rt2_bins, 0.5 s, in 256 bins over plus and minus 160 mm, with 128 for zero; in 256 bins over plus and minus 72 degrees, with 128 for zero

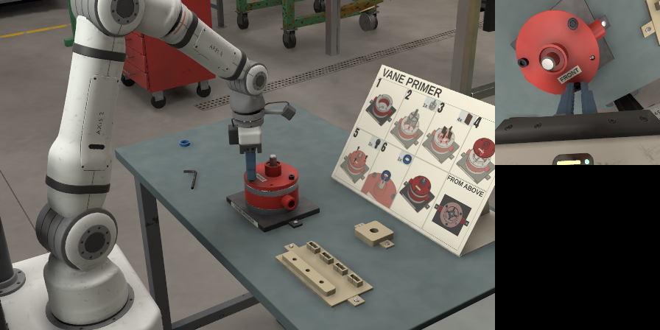R 476 121 955, 0 0 -100, -44 -90 0, 10. Camera -119 -1048 1632, 40 80 -45, 88 -47 -4

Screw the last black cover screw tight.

0 127 128 128 128 127 22 255
